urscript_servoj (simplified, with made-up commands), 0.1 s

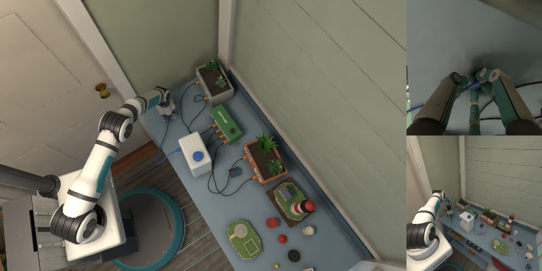R joints -52 79 60 0 41 73, 462 513 16, 0 0 -100, 93 -37 0, 23, tips 0 -12 146, 18 -6 147, 13 20 146, -12 19 147, -19 -8 145. Torso joints 874. Base. Camera 507 -165 1474, 7 32 -95, 95 -32 -4
servoj([-0.9037, 1.3810, 1.0470, 0.0063, 0.7090, 1.2785])
rq_move(219)
set_thumb([0.000, -0.012, 0.146])
set_index([0.018, -0.006, 0.147])
set_middle([0.013, 0.020, 0.146])
set_ring([-0.012, 0.019, 0.147])
set_little([-0.019, -0.008, 0.145])
set_torso([0.874])
set_base([0.000, 0.000, 0.0000])

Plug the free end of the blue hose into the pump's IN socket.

servoj([-0.9029, 1.3812, 1.0500, 0.0083, 0.7051, 1.2810])
rq_move(212)
set_thumb([0.000, -0.016, 0.146])
set_index([0.021, -0.007, 0.147])
set_middle([0.015, 0.022, 0.146])
set_ring([-0.014, 0.021, 0.147])
set_little([-0.023, -0.008, 0.145])
set_base([0.000, 0.000, -0.0001])
